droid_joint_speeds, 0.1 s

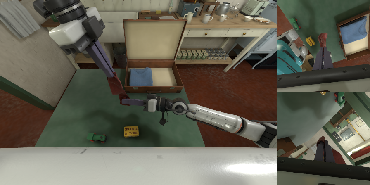R joints 34 43 -70 116 -95 15 9, 381 72 142, 23 94 -24, -59 33 74, 4. L joints 129 40 -109 109 127 -76 139, 394 104 327, -2 -24 -97, 97 -23 4, 4. Torso joints 403. Base. Head 0 55. Camera 142 0 561, 57 0 -82, 0 -100 0

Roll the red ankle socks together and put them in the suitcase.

[-0.05, -0.02, 0.05, 0.05, -0.38, 0.03, 1.67, 1.00, -0.02, 0.01, -0.01, 0.03, -0.03, 0.03, 0.01, 1.00, 0.000, 0.000, 0.000, 0.00, 0.00, 0.00]
